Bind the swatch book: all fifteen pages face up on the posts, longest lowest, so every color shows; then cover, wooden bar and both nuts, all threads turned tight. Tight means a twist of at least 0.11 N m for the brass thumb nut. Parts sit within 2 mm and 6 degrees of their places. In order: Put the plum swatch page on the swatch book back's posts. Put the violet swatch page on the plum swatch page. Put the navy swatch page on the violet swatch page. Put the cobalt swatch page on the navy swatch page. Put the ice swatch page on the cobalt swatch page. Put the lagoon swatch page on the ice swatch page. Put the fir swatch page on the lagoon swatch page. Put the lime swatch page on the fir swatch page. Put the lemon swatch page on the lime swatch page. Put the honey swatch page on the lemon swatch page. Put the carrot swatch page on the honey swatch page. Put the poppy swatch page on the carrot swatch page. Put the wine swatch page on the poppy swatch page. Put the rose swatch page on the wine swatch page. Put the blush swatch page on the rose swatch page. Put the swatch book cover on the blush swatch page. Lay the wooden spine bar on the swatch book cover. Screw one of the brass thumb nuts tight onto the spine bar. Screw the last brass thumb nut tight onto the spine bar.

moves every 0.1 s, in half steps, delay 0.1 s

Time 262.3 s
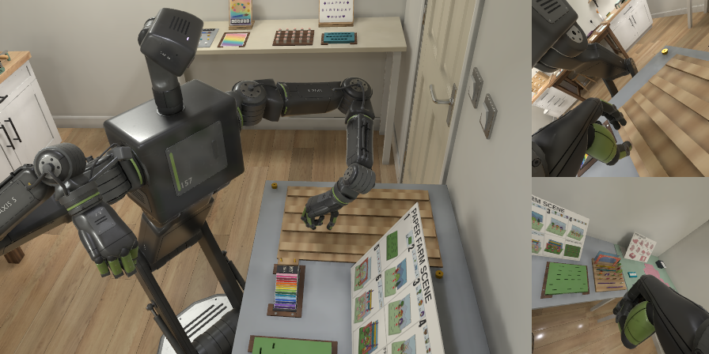C539 R422663391500600500569500428000t521544580i518546624m506544574r490540566l478538560e342655393 L519744492501600499597498475028t515475624i524432625m507432625r490460566l479461559e547675552

L550500512501452502500
L555500510501452502500
L560500505500454500500
L563502500500452500500
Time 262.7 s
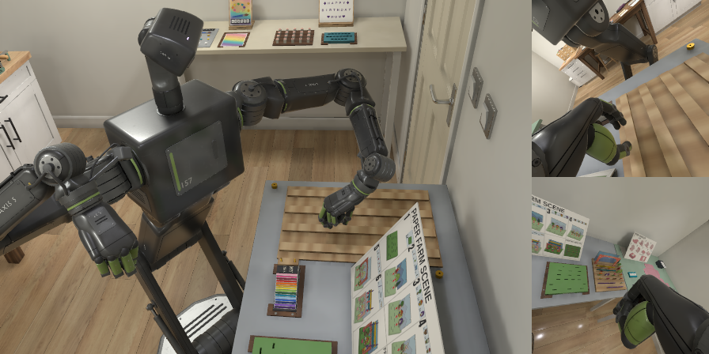C539 R422663391500600500569500428000t521544580i518546624m506544574r490540566l478538560e342655393 L529744494500600500600500507028t515475624i524431625m507431625r490460566l479461559e544672561

L566506498500452500500
L572506497500452500500
L574504496500452500500
L574506494499454498500
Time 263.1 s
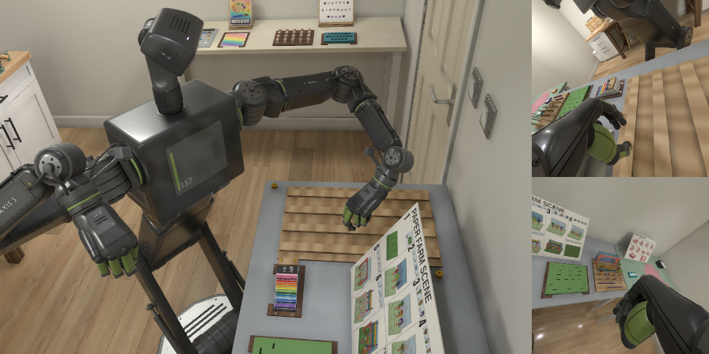C539 R422663391500600500569500428000t521544580i518546624m506544574r490540566l478538560e342655393 L546746493499600500588500547028t515475624i524431625m507431625r490460566l479461559e543672565

L574506494499454498500
L573506492498452501500
L573506492498452501500
L573506492499452498500e505500490
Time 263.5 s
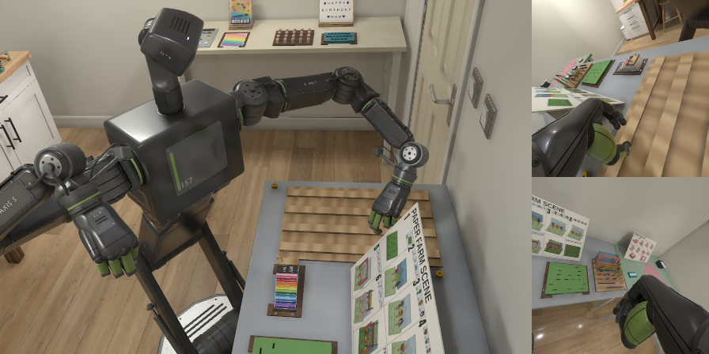C539 R422663391500600500569500428000t521544580i518546624m506544574r490540566l478538560e342655393 L563748492499600500566501575028t515475624i524431625m507431625r490460566l479461559e543672565

L570506483499452498500e509498483
L568508471499452498500e509508476
L566512455499452498500e511514467
L560514442499454498500
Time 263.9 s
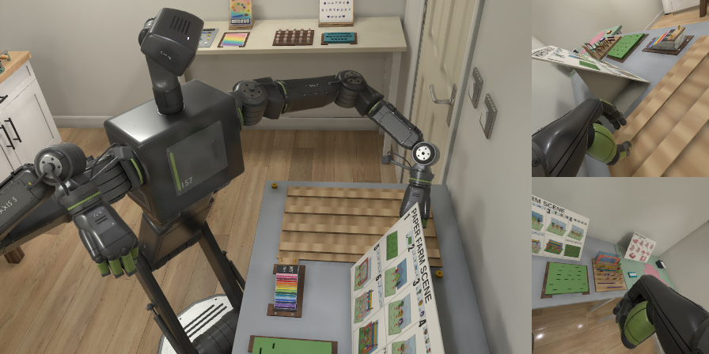C539 R422663391500600500569500428000t521544580i518546624m506544574r490540566l478538560e342655393 L577749488499600500539500592028t515475624i524431625m507431625r490460566l479461559e544673561

L556514431499456498500
L551518426500460500500
L541522429500466500500
L530522434501474498500
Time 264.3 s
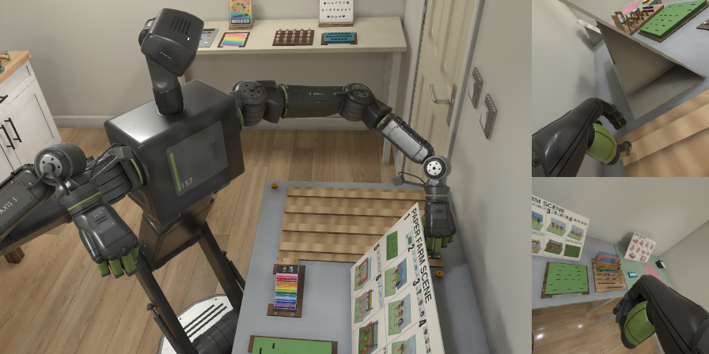C539 R422663391500600500569500428000t521544580i518546624m506544574r490540566l478538560e342655393 L591754472499600500504500600028t515475624i524431625m507431625r490460566l479461559e548678549

L518520449501484498500
L509518462499490498500
L504514474
L500508485499498498500
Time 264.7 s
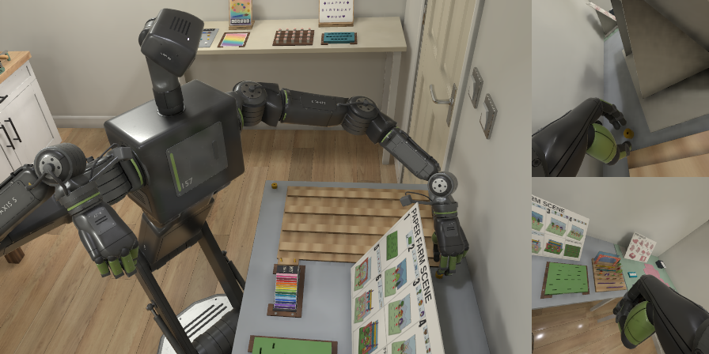C539 R422663391500600500569500428000t521544580i518546624m506544574r490540566l478538560e342655393 L595758462499600500492500600028t515475624i524431625m507431625r490460566l479461559e549682537

L498502494
hold
hold
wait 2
Le503492495
